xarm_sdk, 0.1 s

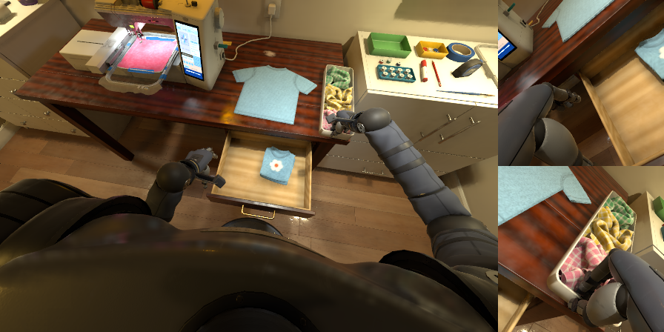R 576 -245 237, 0 0 -100, 100 5 0, 0, tips 16 37 124, 20 49 125, 6 49 125, -13 48 122, -27 48 108. L 325 196 234, 1 0 -100, -100 0 -1, 96, tips 15 12 123, 21 -106 124, 4 -106 125, -13 -107 122, -28 -104 102. Base. Camera 110 11 802, 41 8 -91, 19 -98 0
right.set_servo_cartesian([576.4, -244.6, 236.8, 179.7, 0.1, 92.7])
right.set_gripper_position(0)
right.move_thumb(16.4, 37.2, 124.3)
right.move_index(20.4, 49.0, 125.2)
right.move_middle(5.9, 49.1, 124.9)
right.move_ring(-12.7, 47.8, 121.9)
right.move_little(-27.1, 48.4, 108.4)
left.set_servo_cartesian([324.8, 195.9, 234.1, -179.2, 0.2, -90.0])
left.set_gripper_position(850)
left.move_thumb(15.0, 12.0, 123.1)
left.move_index(21.0, -105.6, 124.2)
left.move_middle(4.0, -106.2, 125.3)
left.move_ring(-12.6, -106.9, 121.5)
left.move_little(-28.2, -104.4, 102.2)
base.move(0.0, 0.0, 0.0)

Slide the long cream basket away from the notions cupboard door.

right.set_servo_cartesian([576.1, -244.7, 236.8, 180.0, 0.1, 92.9])
right.set_gripper_position(2)
right.move_thumb(20.2, 73.9, 105.1)
right.move_index(18.7, 27.5, 114.6)
right.move_middle(4.9, 40.5, 119.2)
right.move_ring(-11.7, 43.6, 119.8)
right.move_little(-27.6, 48.9, 109.1)
left.set_servo_cartesian([324.6, 195.9, 234.2, -179.2, 0.1, -90.0])
left.move_index(21.1, -105.7, 124.2)
